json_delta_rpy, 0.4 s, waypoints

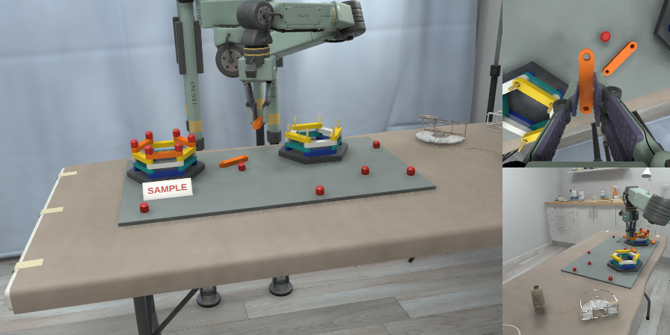R 600 -6 135, 1 0 -100, -40 -92 0, 17. Base. Camera 1828 -242 470, -92 16 -36, 18 98 -4

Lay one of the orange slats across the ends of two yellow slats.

{"arm": {"position": {"x": -48.6, "y": 79.9, "z": -4.4}, "rotation": {"roll": 0.2, "pitch": 0.7, "yaw": -5.5}, "grip": 0.00}, "base": {"forward": -0.2, "left": -0.1, "turn_left": 0.0}}
